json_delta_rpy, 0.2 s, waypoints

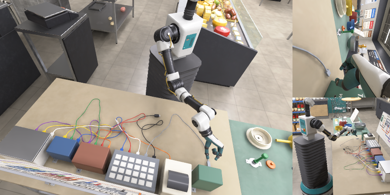R 713 -241 65, 57 -42 -71, 58 81 0, 16, tips 15 25 125, 15 69 125, 6 43 74, -10 41 66, -22 39 60. Base. Camera 797 -763 910, -55 36 -75, 47 88 7

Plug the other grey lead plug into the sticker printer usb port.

{"arm": {"position": {"x": 4.2, "y": -3.2, "z": -19.9}, "rotation": {"roll": 0.1, "pitch": 0.1, "yaw": -0.5}, "thumb": {"thumb_x": 0.1, "thumb_y": 0.1, "thumb_z": 0.0}, "index": {"index_x": -0.1, "index_y": -0.4, "index_z": 0.0}, "middle": {"middle_x": -0.1, "middle_y": 0.2, "middle_z": 0.3}, "ring": {"ring_x": -0.1, "ring_y": 0.1, "ring_z": -0.5}, "little": {"little_x": 0.4, "little_y": 0.0, "little_z": -0.8}}, "base": {"forward": -0.1, "left": 0.0, "turn_left": 0.0}}
